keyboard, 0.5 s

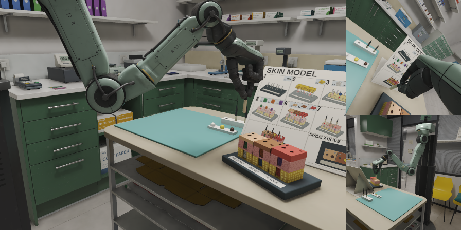R 226 147 793, 16 98 -14, 88 -8 48, 0, tips 19 45 148, 22 68 150, 8 54 76, -13 51 68. Base. Camera 347, 0 27 96, 100 -1 0

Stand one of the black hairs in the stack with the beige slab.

> a3 f14 s74
